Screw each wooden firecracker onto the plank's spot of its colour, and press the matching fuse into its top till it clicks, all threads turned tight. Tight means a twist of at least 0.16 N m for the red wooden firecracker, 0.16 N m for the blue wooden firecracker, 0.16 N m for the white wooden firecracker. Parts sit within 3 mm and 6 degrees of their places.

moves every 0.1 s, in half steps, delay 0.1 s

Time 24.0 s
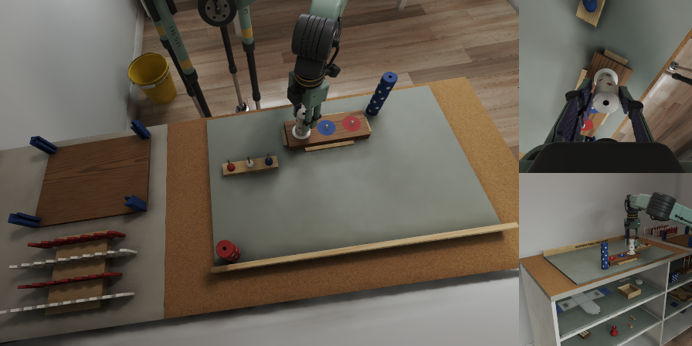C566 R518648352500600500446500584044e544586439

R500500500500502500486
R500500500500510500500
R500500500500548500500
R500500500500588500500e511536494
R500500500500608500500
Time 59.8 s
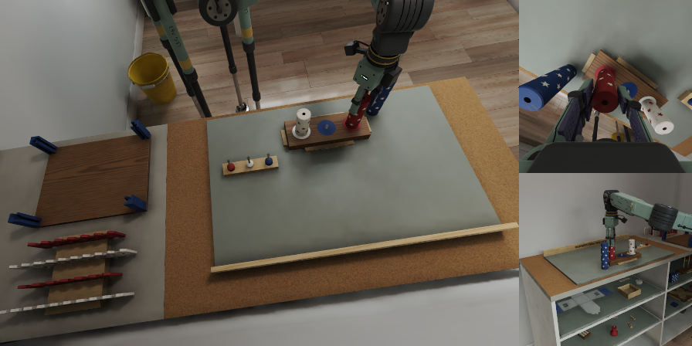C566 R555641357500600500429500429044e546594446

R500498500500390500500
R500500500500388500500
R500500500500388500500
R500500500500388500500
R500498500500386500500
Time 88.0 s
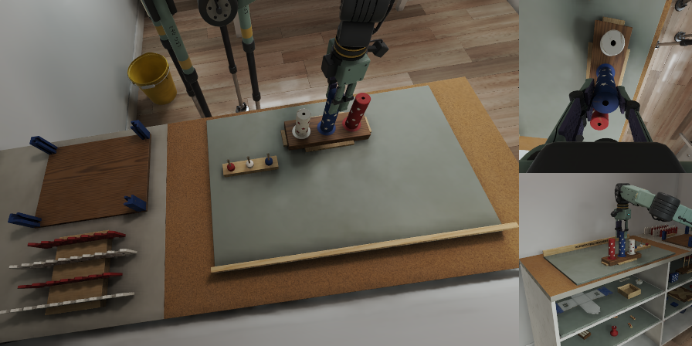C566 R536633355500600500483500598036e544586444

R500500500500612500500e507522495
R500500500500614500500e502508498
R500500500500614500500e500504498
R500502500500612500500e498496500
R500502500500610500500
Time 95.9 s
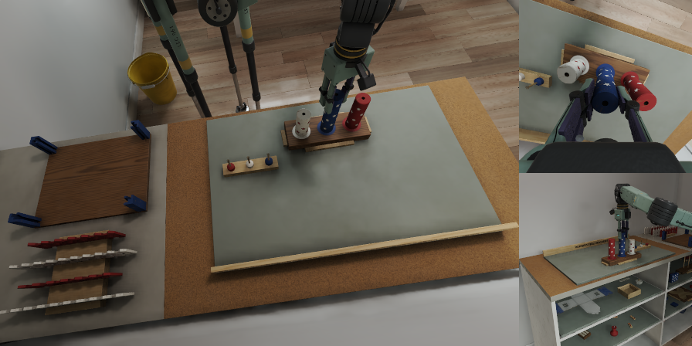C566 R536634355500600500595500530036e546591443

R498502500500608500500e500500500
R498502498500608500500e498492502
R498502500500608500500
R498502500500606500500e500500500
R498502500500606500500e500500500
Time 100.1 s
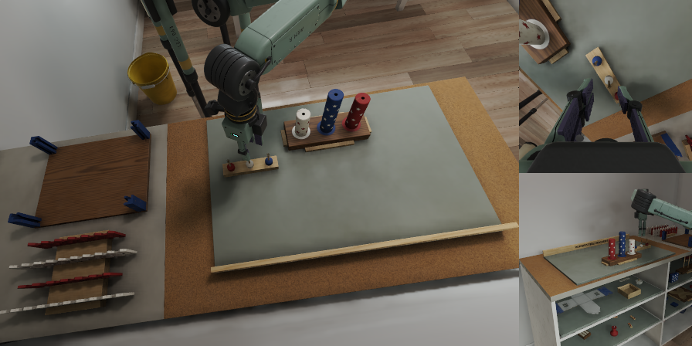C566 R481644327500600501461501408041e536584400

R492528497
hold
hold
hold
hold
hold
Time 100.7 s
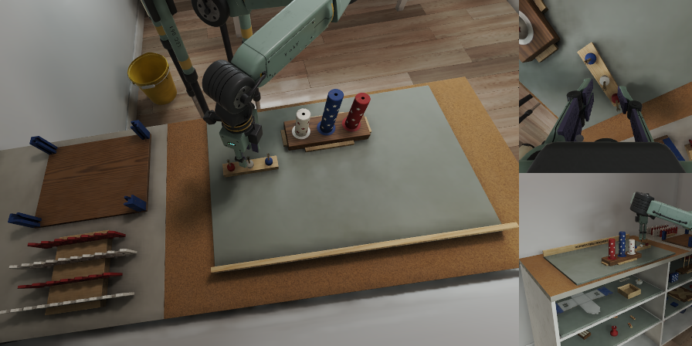C566 R479649326500600500461500408041e536586397

hold
R500520500500500500491
R500538502
R500550502
R500550500
R500542500
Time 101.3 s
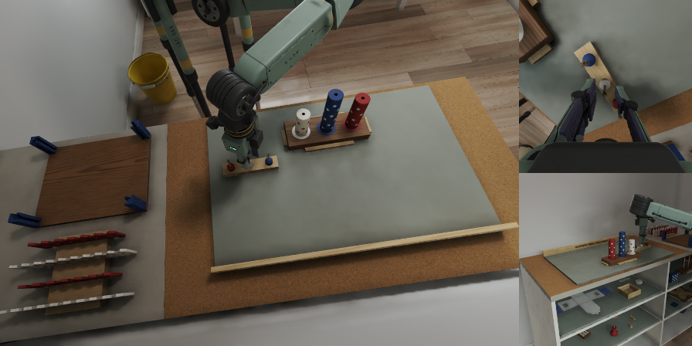C566 R479655327500600500461500408032e536590396

R500530500
R502518500
hold
R500500500
hold
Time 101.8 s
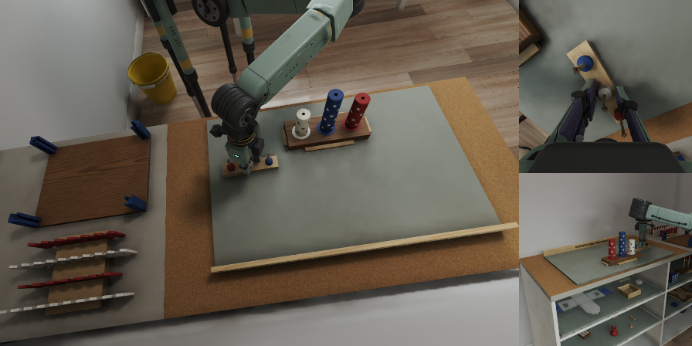C566 R480662327500600500461500408032e537593396

R500500500500500500480
hold
hold
R500498500
hold
hold
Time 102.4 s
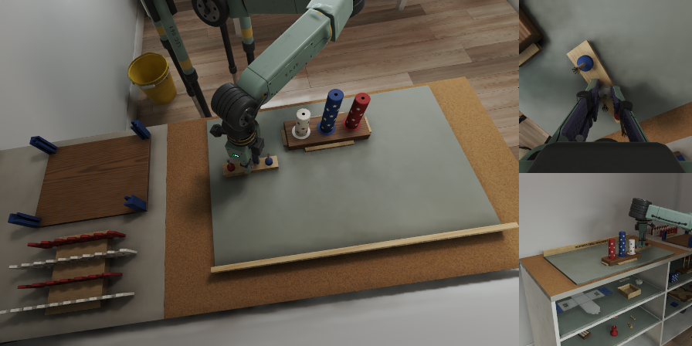C566 R480662327500600500461500408020e537593396

hold
hold
R500500500500500500490
hold
hold
hold
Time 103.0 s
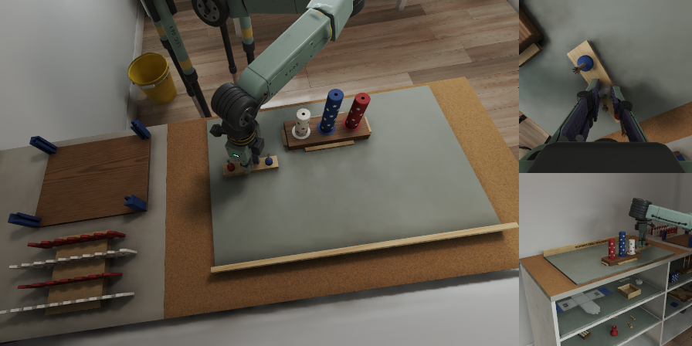C566 R480662327500600500461500408020e537593396

hold
R498476502
R499448506e496468511
R501422516
R505412527
R518410536e512492537
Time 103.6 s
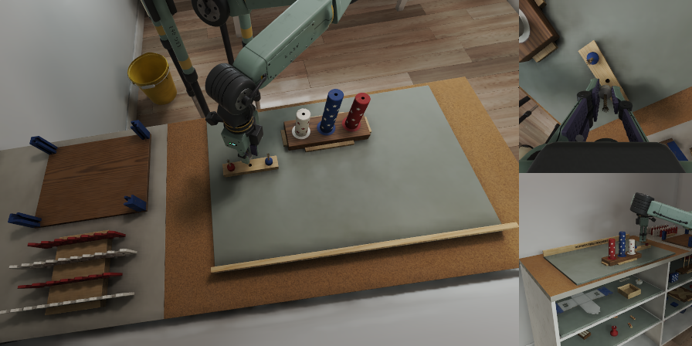C566 R480650329500600500461500408020e537587398

R534412540e519504544
R553426544
R567434546
R577446548
R583458547e511486579
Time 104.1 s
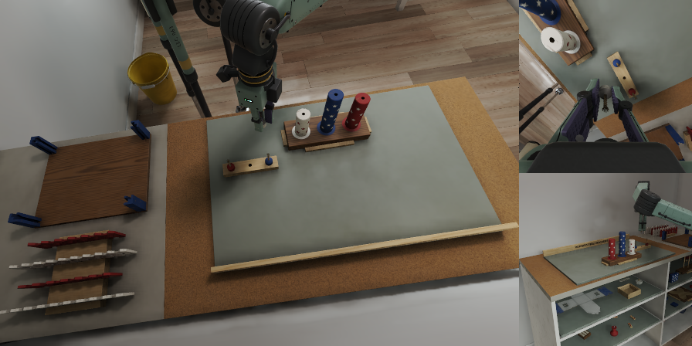C566 R492629340500600499461499408020e541584413

R588472543e509490579
R590482542e510504573
R579500536
R562516527
R534524514
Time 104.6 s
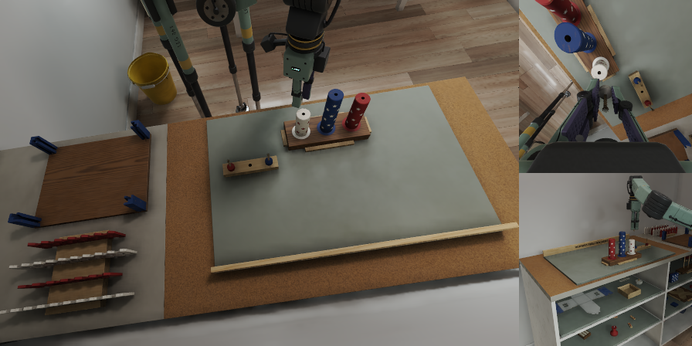C566 R515624351500600500461500408020e544585433

R511526504
R500518500
hold
R500500500
hold
hold
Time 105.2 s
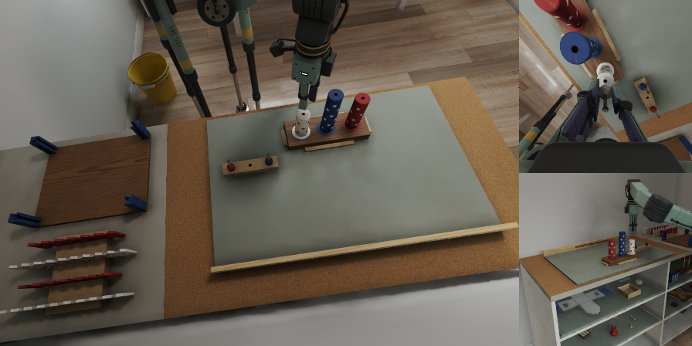C566 R517628352500600500461500408020e545588436

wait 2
R502518500
R502538500
R502544500
R500536500
R498522500
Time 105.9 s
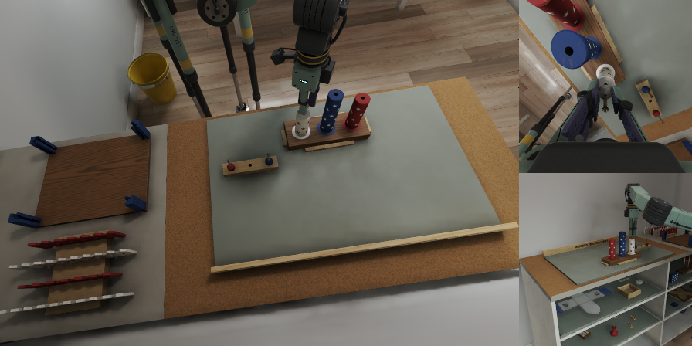C566 R518635352500600500461500408020e546591436

R500508500
hold
hold
R500510500
R500518500
R500522500
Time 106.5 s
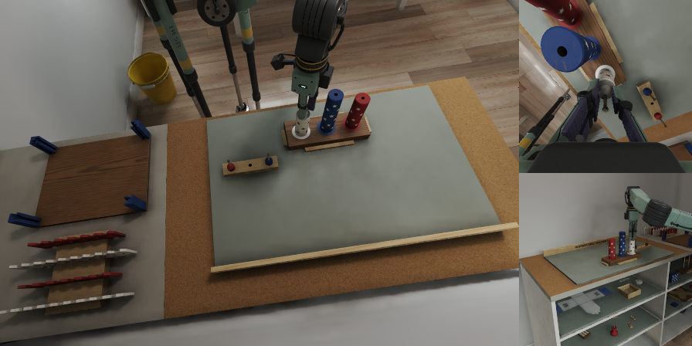C566 R518638352500600500461500408020e547593436

R500524500
hold
hold
R500508500
R500502500
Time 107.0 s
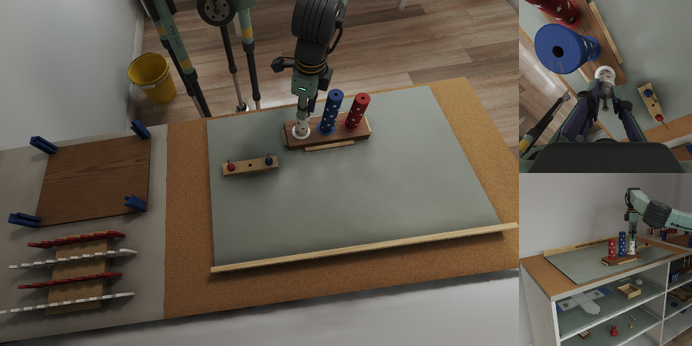C566 R518639352500600499461500408020e547594436

hold
hold
R500500500500500500514
hold
hold
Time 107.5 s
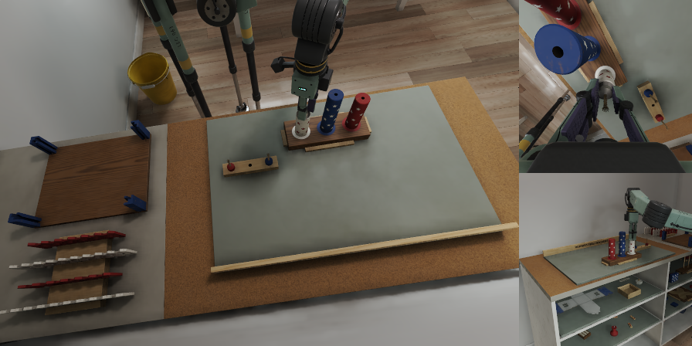C566 R518639352500600500461500408024e547593437

hold
hold
hold
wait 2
R500474500500500500507
R500448500
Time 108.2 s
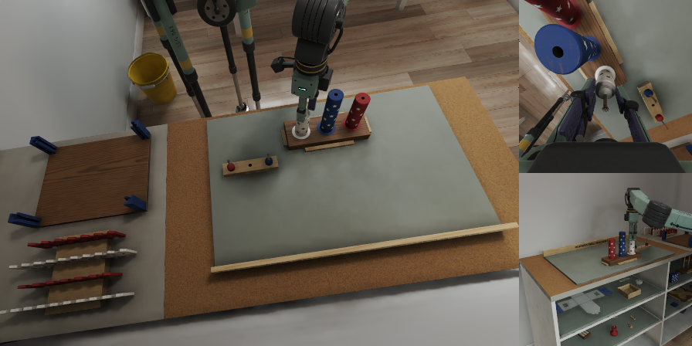C566 R518639352500600500461500408034e547593437

R496436499
R489440494
R469460482
R446484471
R427502461
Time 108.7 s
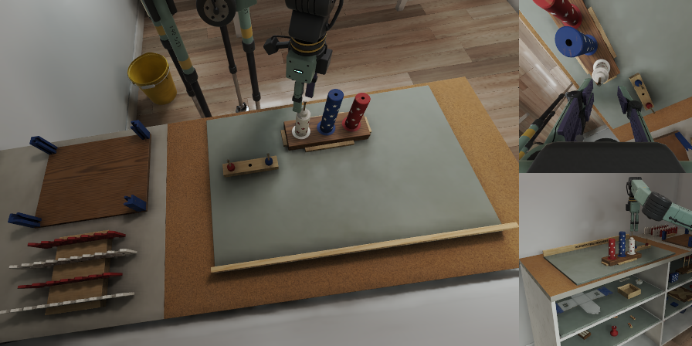C566 R513625350500600500461500408041e545586433

R416510455
R413516453e480480426
R415522453e478482427
R415528453
R418530456
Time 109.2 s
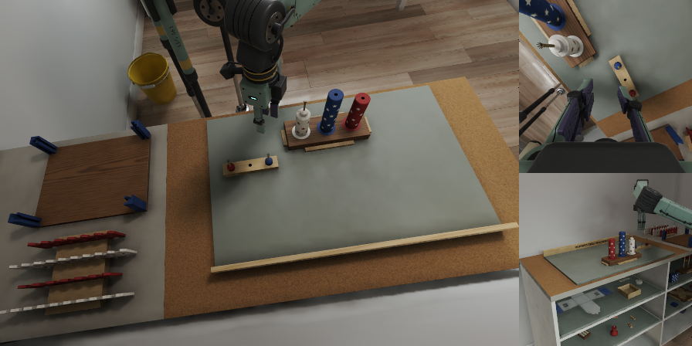C566 R491629338501600500461500408041e540581414

R418536456
R424544459e477526423
R429554462e481548422
R439560467e481546434
R459554479
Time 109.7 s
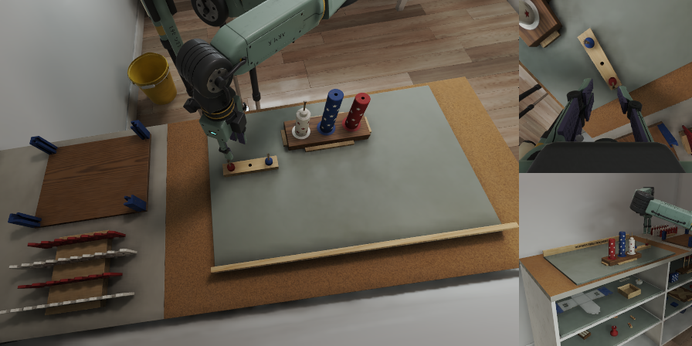C566 R470641327500600500461500408041e533585393

R479544490
R494526497
hold
hold
hold
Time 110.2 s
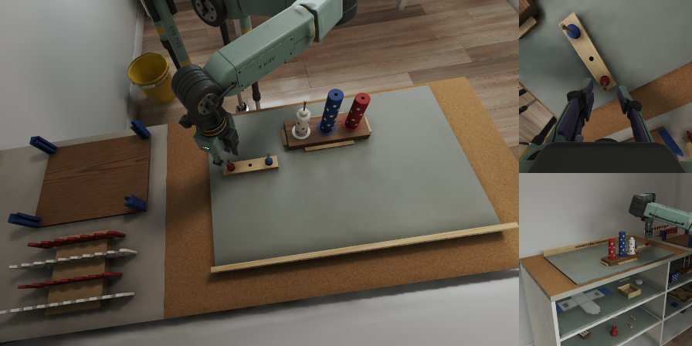C566 R466649325500600500461500408041e531590387

R500500500
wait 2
R500518500500500500491
R500538502
R500550502
R500550500
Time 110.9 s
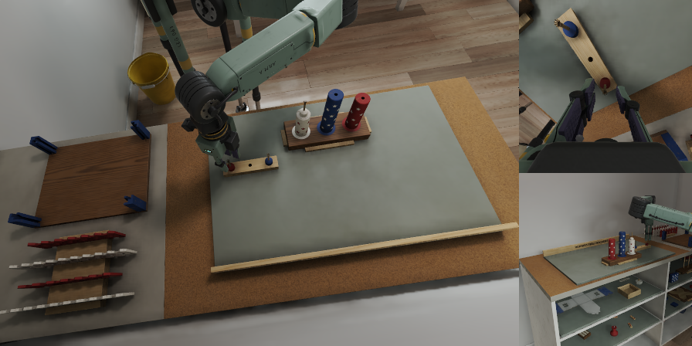C566 R466654325500600500461500408032e532592387

R500544500
R500530500
R500518500
hold
hold
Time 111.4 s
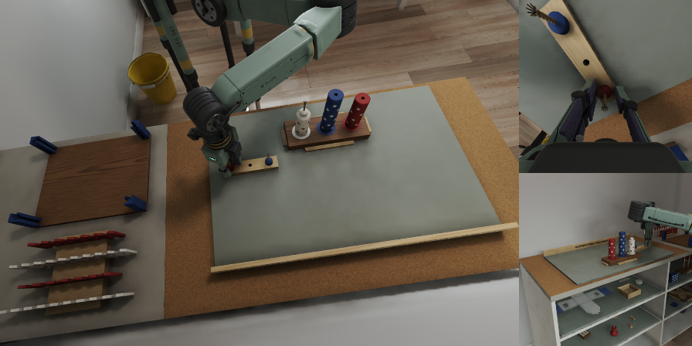C566 R466662325500600500461500408032e532597386

hold
R500500500500500500480
hold
hold
hold
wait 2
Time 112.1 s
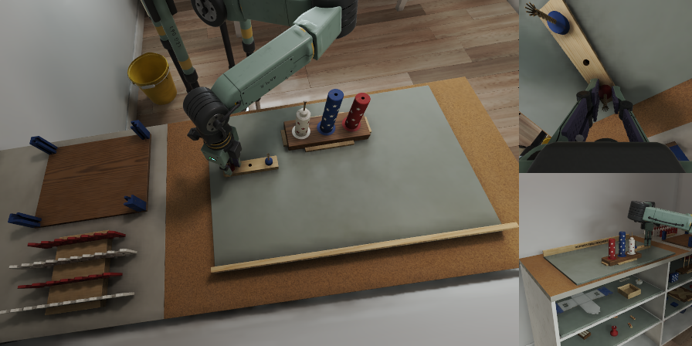C566 R466662325500600500461500408020e532597386

hold
hold
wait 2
R500472500
R502444500
R513422504
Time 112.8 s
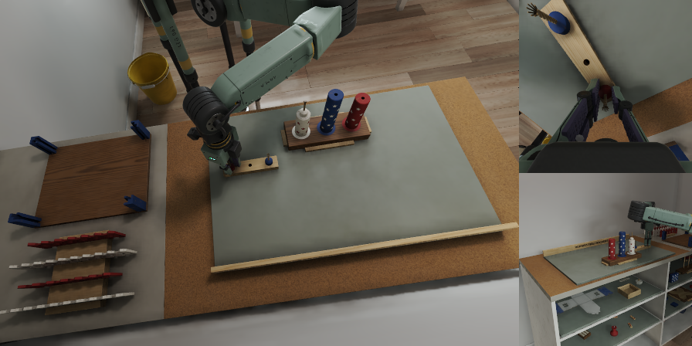C566 R466661325500600500461500408020e532596386

R527412511
R546410518
R559418522
R573430527
R582440530
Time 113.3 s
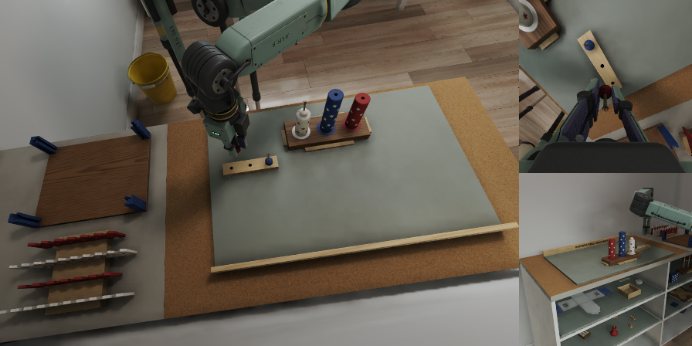C566 R477636329500600499461499408020e536586399

R590448532
R590456534
R592462534
R594466534
R594472534
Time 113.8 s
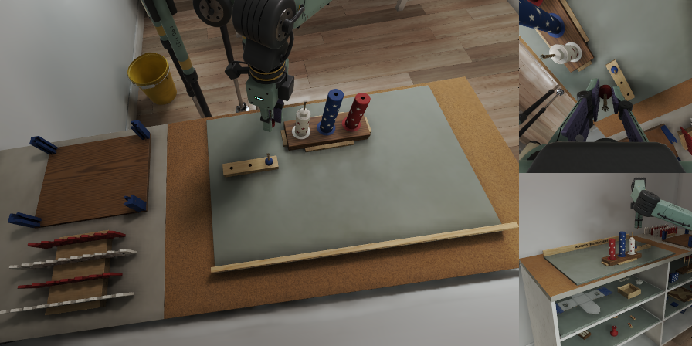C566 R498624337500600499461499408020e541585414

R598476535
R598478535e504488561
R598482535e497476562
R597484537e499486555
R597488537e502502545
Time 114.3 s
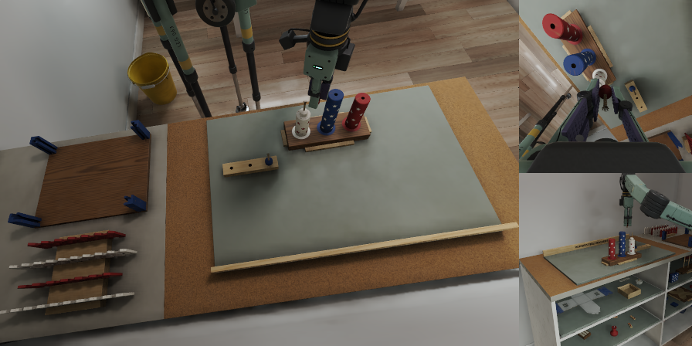C566 R527617347500600500461499408020e544584433

R599494535e504510537
R596500535e496494536
R584508531e492484535
R565514523e496494526
R536522512
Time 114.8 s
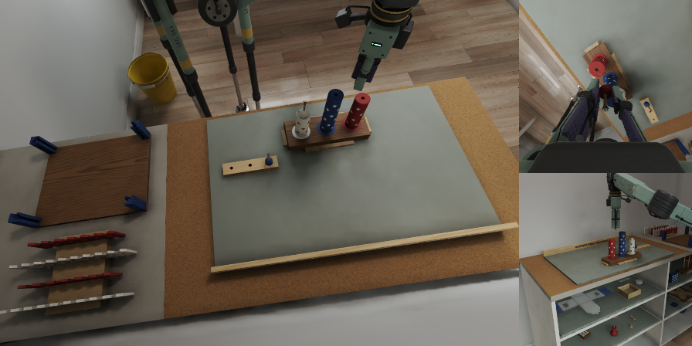C566 R550617356499600500461499408020e543583441

R513526504
R502516500
hold
R498500500
hold
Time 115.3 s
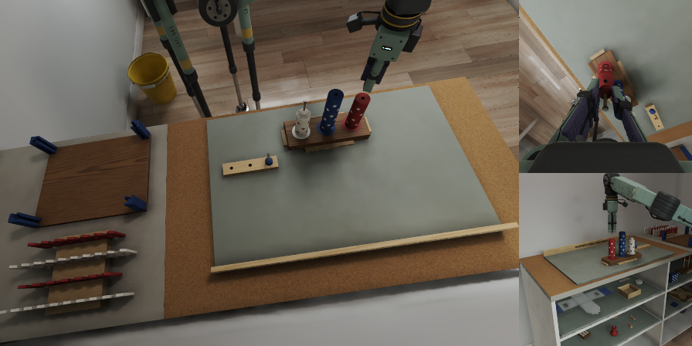C566 R555621357500600500461500408020e544585443

hold
hold
hold
R502514500
R502526498
R502532498
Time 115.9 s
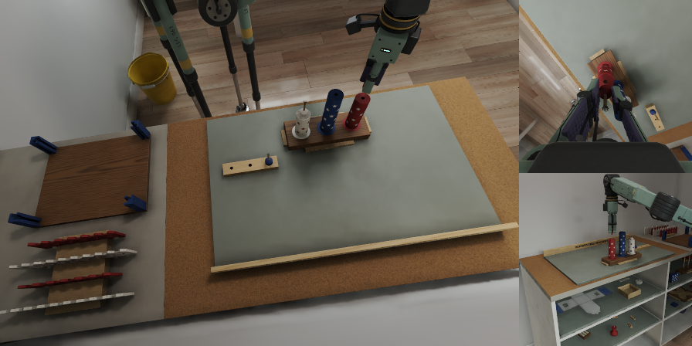C566 R555623357500600500461500408020e544586444

R500530498
R500528500
R500522500
R500512500
R500506500
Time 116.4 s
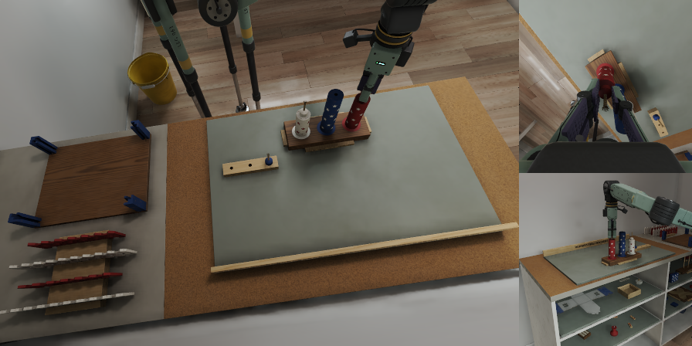C566 R555630357500600500461500408020e545589445

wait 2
R500514500
R500522500
R500524500
R500526500
R500524500
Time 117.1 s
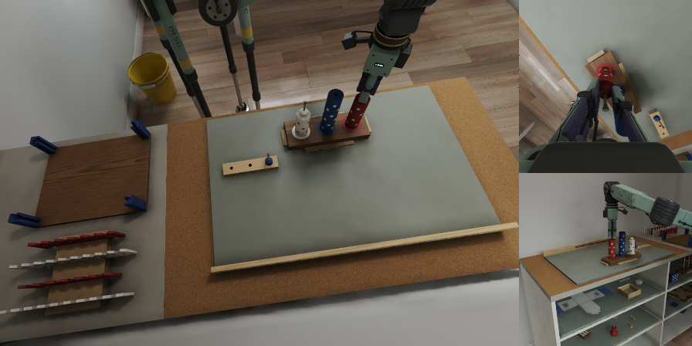C566 R555631357501600499461499408020e545590445

hold
R500512500
R500504500
hold
hold
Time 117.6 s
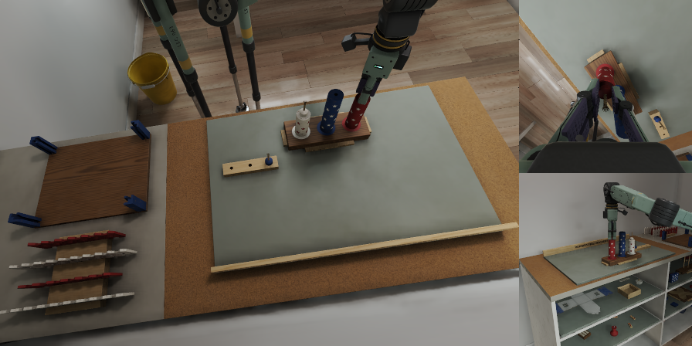C566 R555632357500600499461499408020e545591445

R500502500502500500514
R500500500
hold
hold
hold
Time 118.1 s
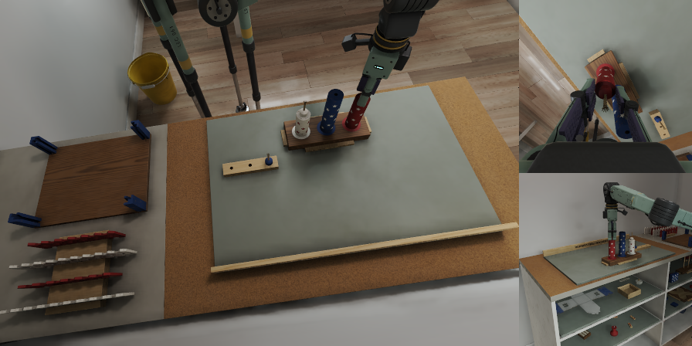C566 R555632357500600500461500408034e545590445

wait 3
R500474500500500500507
R500446500
R496432497
R489436492
R467458478
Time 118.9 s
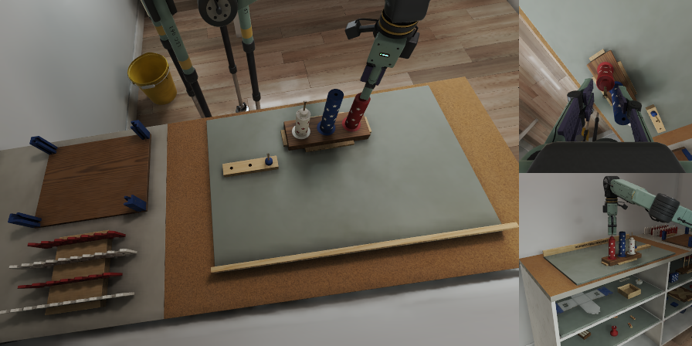C566 R554622357500600500461500408041e544586443

R443480464
R425498453
R414510447
R413518449
R413524451e494490452
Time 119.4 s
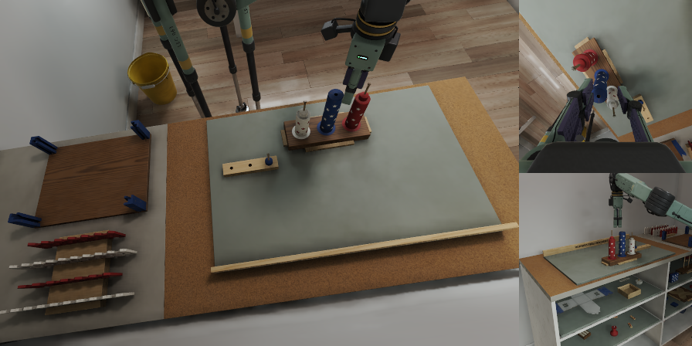C566 R539618347500600500461500408041e543581434

R413528451
R415532453
R416540455
R418544458
R417550464
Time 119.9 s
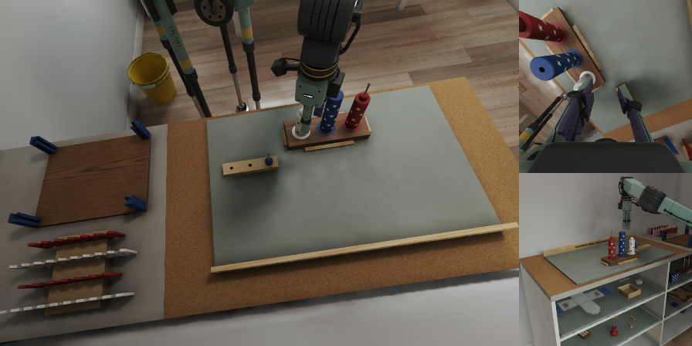C566 R516626334501600500461501408041e541580419

R422556470
R430566480
R441570490
R459564501
R478548508
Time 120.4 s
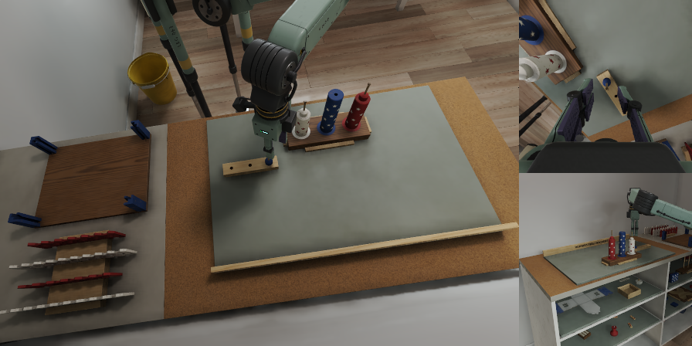C566 R496642327501600500461501408041e539585406

R491528507
hold
hold
hold
hold
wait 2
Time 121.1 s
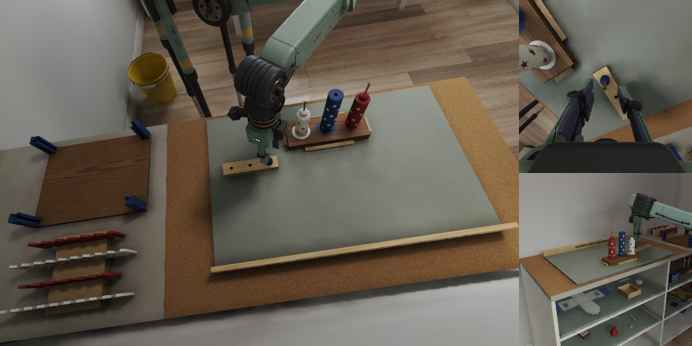C566 R493649328500600500461500408041e540587406

R500518502500500500491
R502538502
R502550502
R500550500
R500542500
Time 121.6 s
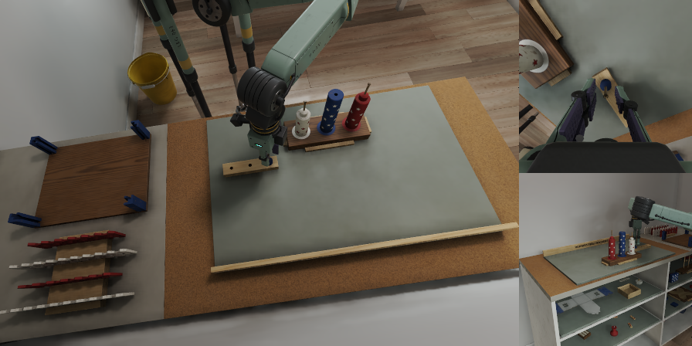C566 R493657329500600500461500408032e541590405

R500532500
R500518500
hold
hold
hold
R500500500500500500480
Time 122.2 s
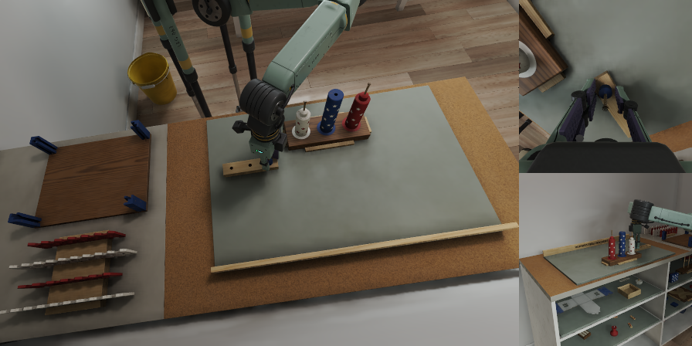C566 R493662329500600500461500408032e541594405

hold
hold
hold
hold
hold
